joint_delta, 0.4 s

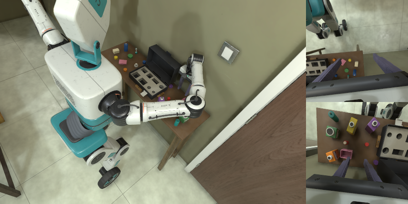R joints 99 41 -97 80 -83 90 -138, 541 -253 96, 0 0 -100, 6 100 0, 55. L joints 2 122 16 109 126 -94 25, 341 389 262, 0 0 -100, 0 100 0, 128. Torso joints 292. Base. Camera -204 -559 980, 48 33 -81, 71 -69 14

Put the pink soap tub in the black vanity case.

R531541490498517522631500 L500500500498501499499500 T499 B500500500
